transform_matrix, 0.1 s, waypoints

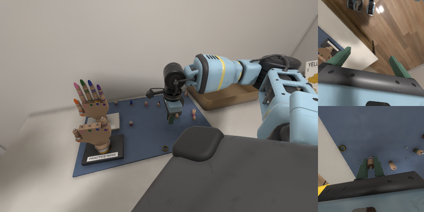R 378 -409 78, 1 0 -100, 75 -66 0, 17. L 322 173 367, 0 0 -100, 0 100 0, 110. Base. Head -52 40. Camera 177 -68 487, 47 -61 -64, -79 -61 0
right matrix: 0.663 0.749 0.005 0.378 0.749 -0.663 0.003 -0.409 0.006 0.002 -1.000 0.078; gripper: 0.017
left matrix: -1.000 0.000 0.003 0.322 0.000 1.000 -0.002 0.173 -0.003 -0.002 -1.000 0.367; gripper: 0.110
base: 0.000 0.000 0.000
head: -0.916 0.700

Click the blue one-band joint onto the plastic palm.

right matrix: 0.662 0.749 -0.006 0.390 0.749 -0.662 -0.002 -0.392 -0.006 -0.003 -1.000 0.099; gripper: 0.000
left matrix: -1.000 0.000 0.000 0.322 0.000 1.000 -0.001 0.174 0.000 -0.001 -1.000 0.366
base: 0.000 0.000 0.001
head: -0.915 0.696
